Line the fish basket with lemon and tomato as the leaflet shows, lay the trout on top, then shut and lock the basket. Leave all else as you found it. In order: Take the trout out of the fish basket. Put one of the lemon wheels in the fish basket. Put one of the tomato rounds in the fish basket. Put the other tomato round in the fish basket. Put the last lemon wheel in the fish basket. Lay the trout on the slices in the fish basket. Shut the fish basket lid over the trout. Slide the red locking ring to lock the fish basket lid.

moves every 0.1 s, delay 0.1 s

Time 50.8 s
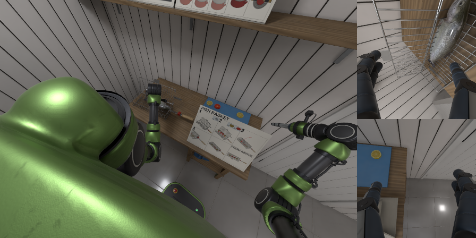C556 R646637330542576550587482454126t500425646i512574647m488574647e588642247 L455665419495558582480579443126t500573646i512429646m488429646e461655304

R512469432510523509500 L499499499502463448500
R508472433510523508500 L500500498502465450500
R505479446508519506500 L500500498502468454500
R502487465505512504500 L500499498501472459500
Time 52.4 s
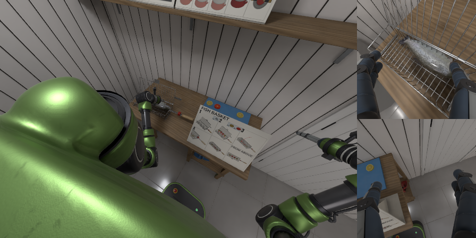C556 R651625303549574546569500427126t500425646i512574647m488574647e587648233 L447674418473570566596526512126t500573646i512429646m488429646e457657297

L492511499498476487500
L493510499497476487500
L494510499497476488500
L495509500497476488500
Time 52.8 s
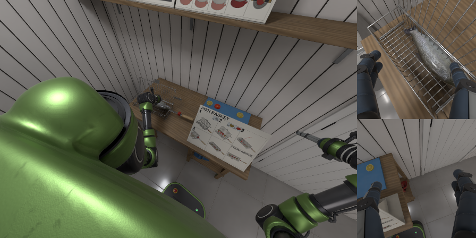C556 R651625303549574546569500427126t500425646i512574647m488574647e587648234 L445678418467576556592514536126t500573646i512429646m488429646e458657298

L495509500497476488500
L496508500497476487500
L497508500498476487500
L498509500498476487500
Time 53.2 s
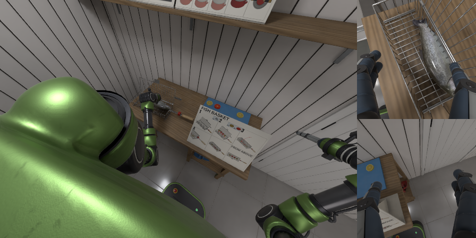C556 R651625303549574546569500427126t500425646i512574647m488574647e587648233 L443681418464582545581504558126t500573646i512429646m488429646e458656299

L498508500497476487500
L498507500497476487500
L498507500497476487500
L498507500497476487500
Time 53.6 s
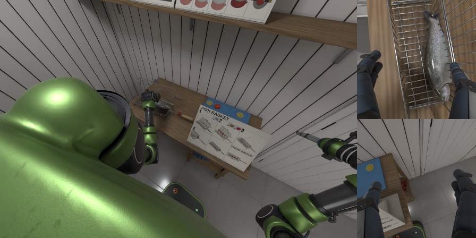C556 R651625303549574546569500427126t500425646i512574647m488574647e587648233 L443684418466588533564496577126t500573646i512429646m488429646e458656302

L499506500498481490500
L499503500499488493500
L500501499
hold
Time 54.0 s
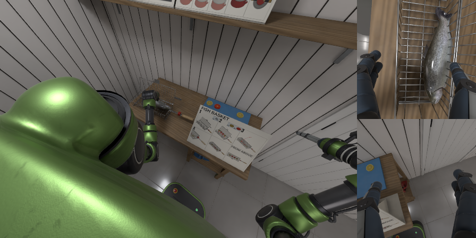C556 R651625303549574546569500427126t500425646i512574647m488574647e587648233 L442686418470592525547491588126t500573646i512429646m488429646e458655304

L500500498500499500500
hold
L500499499
hold
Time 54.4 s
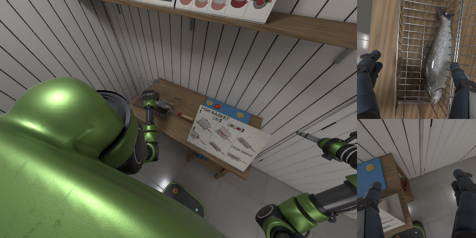C556 R651625303549574546569500427126t500425646i512574647m488574647e587648233 L443686418470592525546491588126t500573646i512429646m488429646e458655304

hold
hold
R500499498 L499498498
R500499497
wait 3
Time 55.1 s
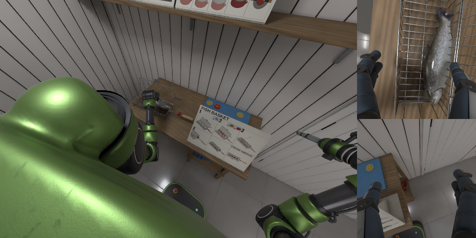C556 R651625303549574546569500427126t500425646i512574647m488574647e587648233 L442686418470592525546491588126t500573646i512429646m488429646e458655304

L500500499500500499500
L503507501497500495500
L506514503495500490500
L506519504495500490500
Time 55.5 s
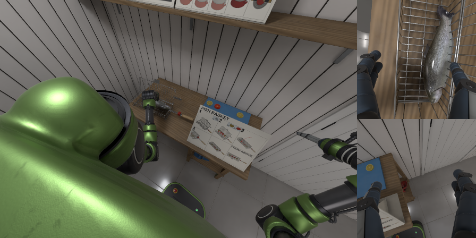C556 R651625303549574546569500427126t500425646i512574647m488574647e587648233 L443687418472593523546491588126t500573646i512429646m488429646e458655305

L505520503496500492500
L502519502498500495500
L501517500
L500516499
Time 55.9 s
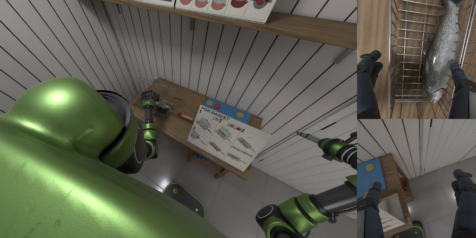C556 R651625303549574546569500427126t500425646i512574647m488574647e587648233 L445693419480596519545492589126t500573646i512429646m488429646e457654307

L500515498
L500511498
hold
hold
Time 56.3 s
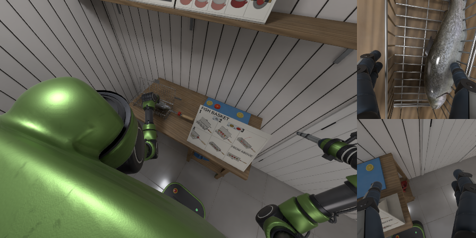C556 R651625303549574546569500427126t500425646i512574647m488574647e587648233 L445697419481596519545491589126t500573646i512429646m488429646e457654307

Lt500499500
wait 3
Lt500498500
hold
hold
Lt500498501
hold
hold
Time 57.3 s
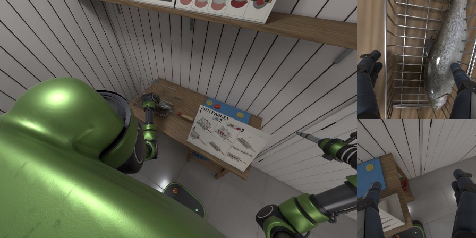C556 R651625303549574546569500427126t500425646i512574647m488574647e587648233 L445698419481596520545491589126t500573645i512429646m488429646e457654307

hold
Lt500498501
hold
hold
hold
hold
hold
hold
hold
Lt500497501
hold
hold
hold
hold
hold
hold
hold
hold
hold
hold
hold
hold
hold
hold
hold
hold
Lt500498501
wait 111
L499503499
L499505498499499500500
L498506496
L497505493
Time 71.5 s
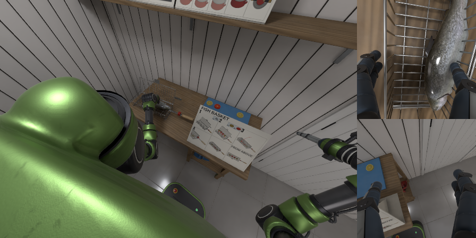C556 R651625303549574546569500427126t500425646i512574647m488574647e587648233 L445699419481596520545491589126t500573645i512429646m488429646e457654307

L495504490499500501500
L494503488t500496502
L493502487
R499499499 L492502485t500492503
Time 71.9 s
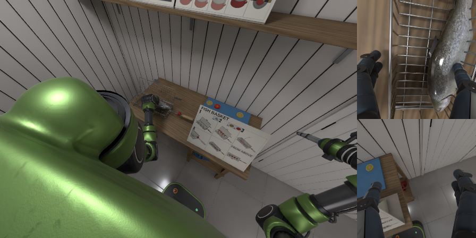C556 R651625303549574546569500427126t500425646i512574647m488574647e587648233 L444699417481596520545490589126t500578644i512429646m488429646e457655305

L492501484t500489504
L492501484t500488505
L493501487t500487505
L495502490t500488504
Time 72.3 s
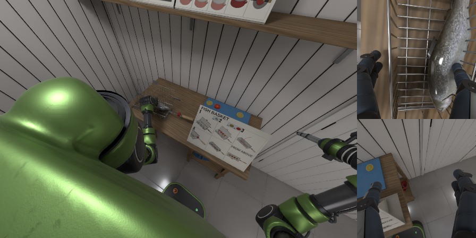C556 R651625303549574546569500427126t500425646i512574647m488574647e587648233 L442699413481596520545491589126t500576645i512429646m488429646e457656302

hold
Lt500489503
L498502497t500490503
hold
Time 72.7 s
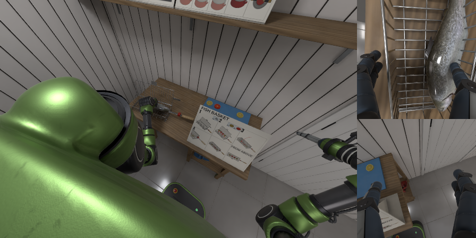C556 R651625303549574546569500427126t500425646i512574647m488574647e587648233 L441699412481596520545490589126t500572646i512429646m488429646e457656300

hold
L498502497498499500500t500495502i500503501m500503501
L499502497498497500500t500492502i500506502m500506502
L500502498498496500500t500498501i500502501m500502501
L501502499498495501500t500491502i500505501m500505501
L502502500498495501500t500499501i500501499m500501499
